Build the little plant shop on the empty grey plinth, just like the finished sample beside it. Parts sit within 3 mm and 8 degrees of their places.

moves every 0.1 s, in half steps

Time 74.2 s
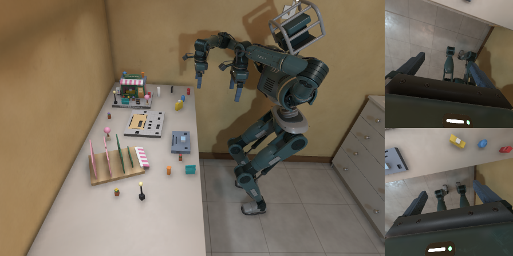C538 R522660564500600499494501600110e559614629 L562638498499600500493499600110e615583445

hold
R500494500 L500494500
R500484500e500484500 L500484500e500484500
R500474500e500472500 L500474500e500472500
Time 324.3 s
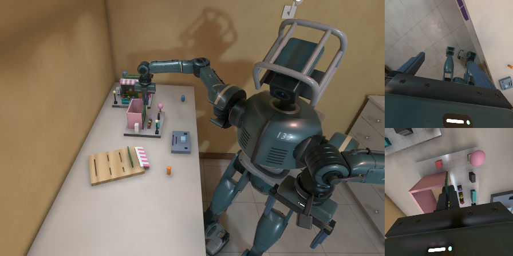C538 R451687544501600501600499500004e524622533 L571633326499600500427499569110e646579323

hold
hold
R502502500
R501502502
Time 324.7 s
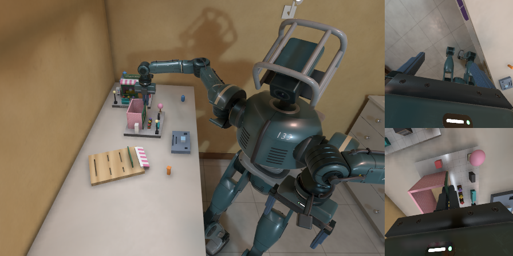C538 R451687543501600501600499500004e524622533 L571633326499600500427499569110e646579323

hold
R500500502
hold
R498500500
hold
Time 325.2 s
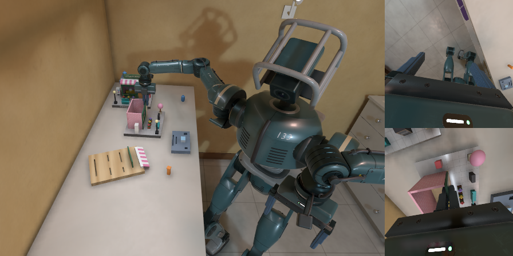C538 R451687543501600500600499500004e524622533 L571633326499600500427499569110e646579323

R500502500
R500504500
R500508500
R500510500
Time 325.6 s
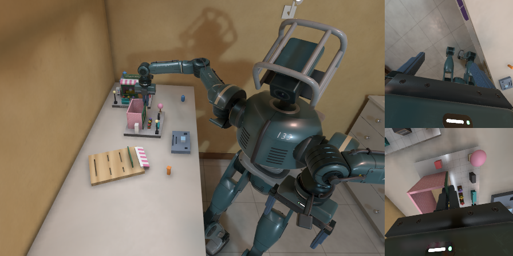C538 R451689543501600500600499500004e524622533 L571633326499600500427499569110e646579323

R500510500
R500508500
hold
R500502500
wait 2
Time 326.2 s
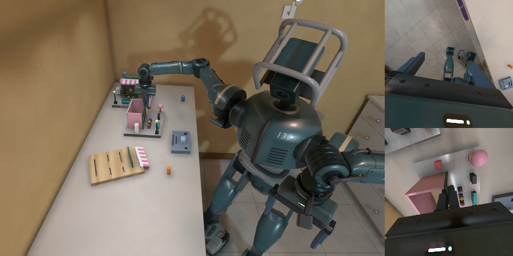C538 R451690543501600500600499500004e523622533 L571633326499600500427499569110e646579323

R500500500500502500514
hold
hold
hold
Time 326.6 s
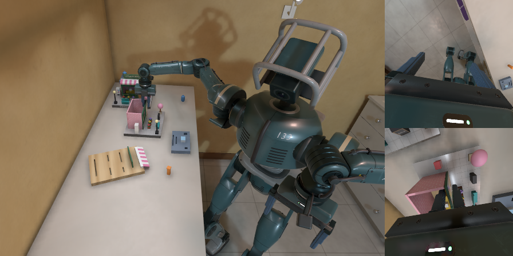C538 R451690543501600500600499499018e523622533 L571633326499600500427499569110e646579323

hold
hold
hold
hold
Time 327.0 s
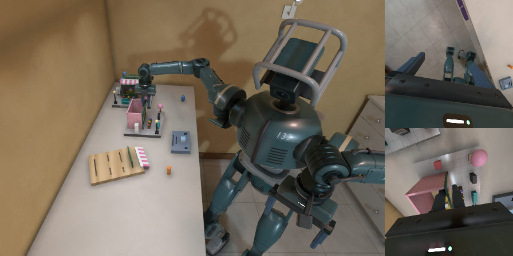C538 R451690543501600501600499499018e523622533 L571633326499600500427499569110e646579323

hold
hold
hold
hold
